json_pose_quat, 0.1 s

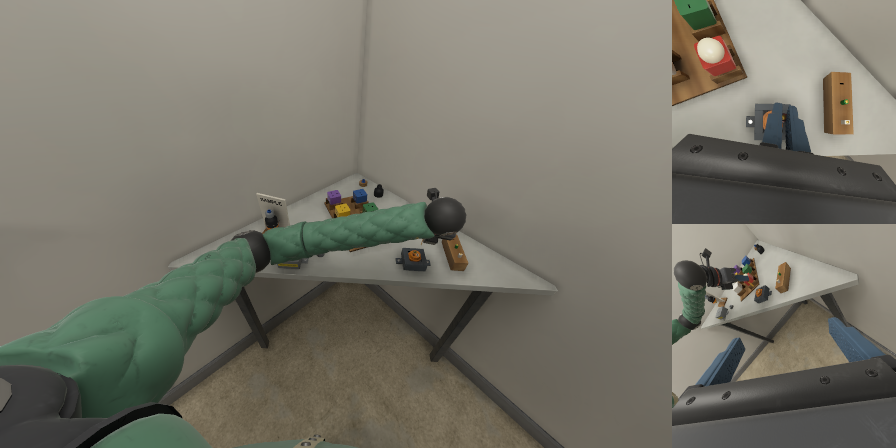R 419 -552 1108, 65 56 -51, 36 -82 -44, 110. L 721 -151 983, 57 -2 -82, -6 -100 -2, 7. Base. Camera 140 11 1526, 72 15 -68, 20 -98 0
{"right": {"position": [0.419, -0.552, 1.108], "rotation": [0.287, -0.866, -0.077, -0.401], "gripper": 0.110}, "left": {"position": [0.721, -0.151, 0.983], "rotation": [0.001, -0.954, 0.034, -0.297], "gripper": 0.007}, "base": [0.000, 0.000, 0.000]}

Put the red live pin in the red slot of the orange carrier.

{"right": {"position": [0.419, -0.552, 1.107], "rotation": [0.287, -0.867, -0.076, -0.401]}, "left": {"position": [0.710, -0.136, 0.967], "rotation": [0.017, -0.944, -0.048, -0.327], "gripper": 0.000}}
